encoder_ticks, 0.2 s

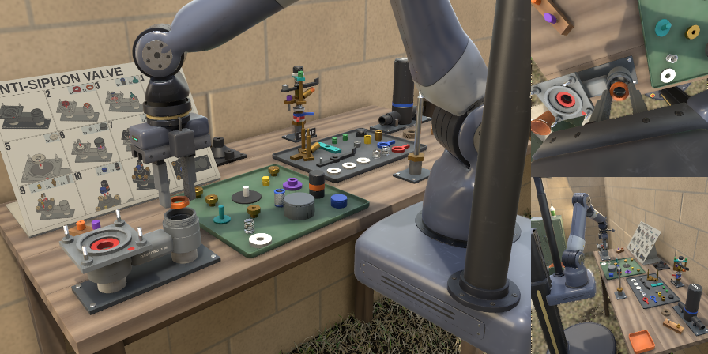R joints -55 35 82 0 63 55, 330 387 119, 1 0 -100, 0 -100 0, 33. Torso joints 502. Base. Camera -346 723 443, 74 -56 -37, -62 -79 -4
1420,2447,2979,2044,2764,2678,33,502,0,0,2048

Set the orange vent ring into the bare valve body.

1420,2449,2977,2044,2764,2678,27,502,0,0,2048
